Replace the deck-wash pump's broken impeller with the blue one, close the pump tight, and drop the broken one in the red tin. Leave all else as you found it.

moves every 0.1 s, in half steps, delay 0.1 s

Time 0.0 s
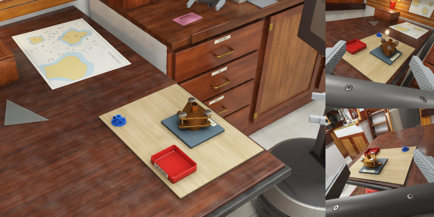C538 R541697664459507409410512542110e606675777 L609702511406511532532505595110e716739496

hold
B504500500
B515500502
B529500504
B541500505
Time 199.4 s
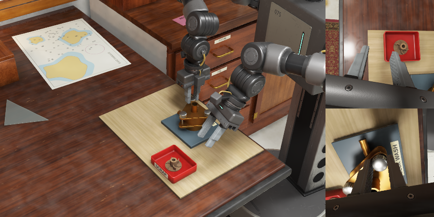C538 R528743573499600500588501547025e515653629 L532723497449583477460500591037e610649473

R501500501501612499500e503494500
R501500501501614499500
R500500500499604499500
R500500500499564499500e494510503
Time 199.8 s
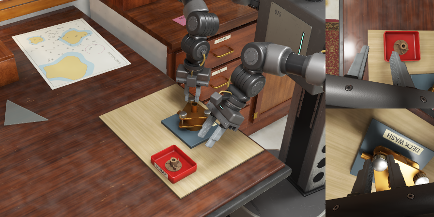C538 R528743573499600500594501466025e515653629 L532723497449583477460500591037e610650473

R500500500500524500500
hold
hold
R501500501500450500510
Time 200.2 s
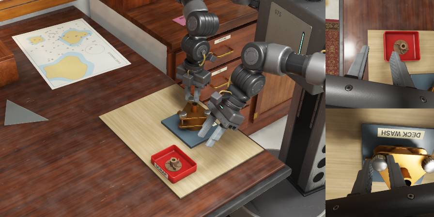C538 R528743573499600500580501440025e515654629 L532723497449583477460500591037e610649473

R501500501500402500500
R501500501500384500500e510478498
R499498499500384500500
R500498500500382500500
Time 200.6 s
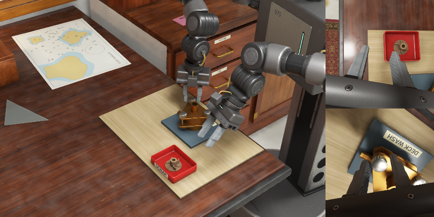C538 R528743573499600500600501493035e516652629 L532723497449583477460500591037e610650473

R500500500500382500500e511478497
R500500500500382500500
R500498500500382500500
R501498501500384500500e515476495
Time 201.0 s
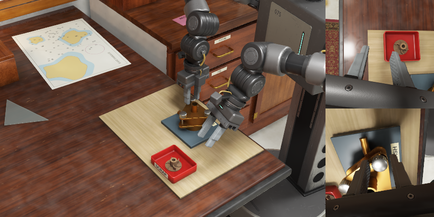C538 R528743573500600500569500573035e518647628 L532723497449583477460500591037e610649473

R500500500500382500500
R500500500499382501500
R500500500499384501500e517476494
R500500500500384500500
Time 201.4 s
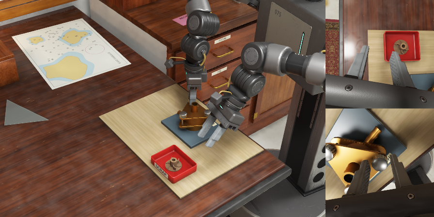C538 R528743573500600500488500599035e521643627 L532723497449583477460500591037e610650473

R500498500500384500500
R500498500500384500500
R501500501500382500500e521476492
R500500500500380500500e513488495
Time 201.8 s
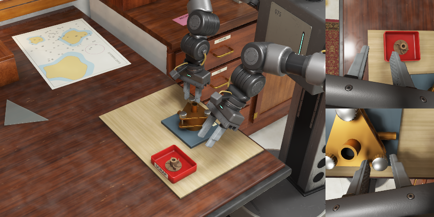C538 R528743573500600500417500555035e525638626 L532723497449583477460500591037e610649473

R500500500500382500500
R500500500500384500500e497500503
R499500501500382500500
R499500501500384500500e499500501
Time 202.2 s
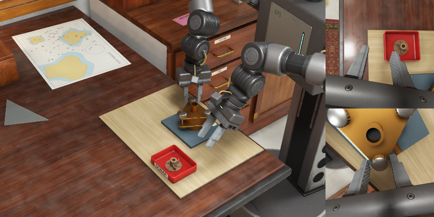C538 R528743573500600500405500470035e527636625 L532723497449583477460500591037e610649473

R500498500500382500500e497502503
R501500499500382500500e499502501
R500500500500384500500e500500500
R500500500500384500500
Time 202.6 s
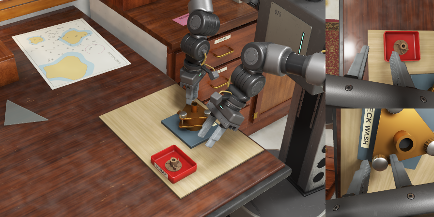C538 R528743573500600500462500407035e526636625 L532723497449583477460500591037e610650473

R500500500500398500481
R501500501500478500500
R501500501500566500500
R499500501500612500500
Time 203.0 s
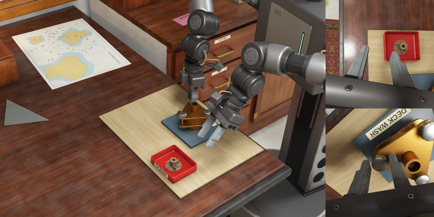C538 R528743573500600500519500402025e528635624 L532723497449583477460500591037e610650473

R499500501500618500500
R499500501500620500500e482518508
R499500501500620500500
R499500501500620500500
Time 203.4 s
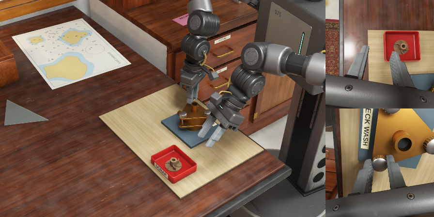C538 R528743573500600500439500421024e524640626 L532723497449583477460500591037e610649473

R500500503500618500500
R500500503500618500500e485522508
R500500503500618500500
R500500503500618500500e489516506
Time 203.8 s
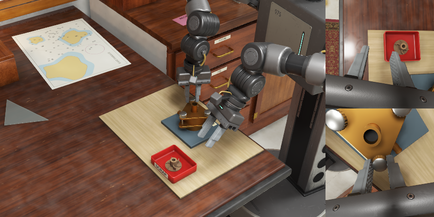C538 R528743573500600500400500498024e520645628 L532723496449583477460500591037e610649473

R500500503500620500500
R500500503500620500500
R501500501500618500500
R503500503500618500500
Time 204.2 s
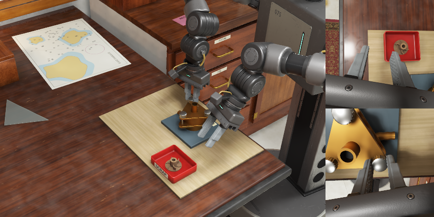C538 R528743573500600500435500576024e517649629 L532723496449583477460500591037e610649473

R501500501500620500500e492516503
R501500501500618500500e497506500
R501500501500618500500e500500500
R501500501500620500500
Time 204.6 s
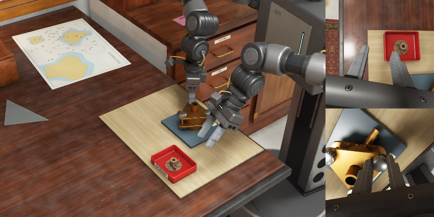C538 R528743573499600500517500599024e515653629 L532723497449583477460500591037e610649473

R503500500500620500500e500496503
R503500500499620499500e501494501
R503500500499618499500
R501500499499618499500e499502501
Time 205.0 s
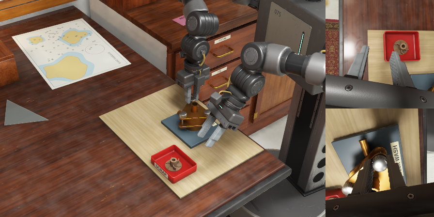C538 R528743573499600500588500548024e516652629 L532723497449583477460500591037e610649473

R501500499499620499500e500500500
R500500500500618500500
R500500500500602500511
R500500500500520500500e499502501
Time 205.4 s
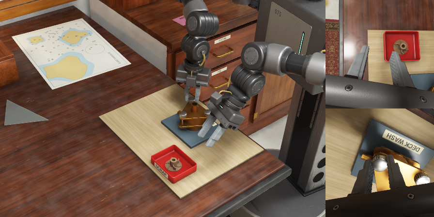C538 R528743573500600500593501462024e515654629 L532723497449583477460500591037e610649473

R500500500500432500500
R500500500500388500500e510478498
R500500500500380500500
R500500500500382500500
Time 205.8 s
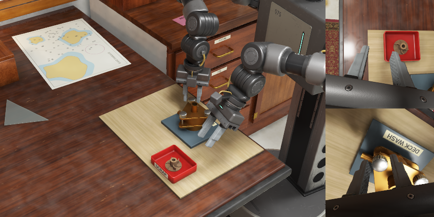C538 R528743573500600500599500489035e515653629 L532723497449583477460500591037e610650473

R500500500500380500500e511476497
R500500500500380500500
R500498500500382500500
R500500500500382500500e514476496
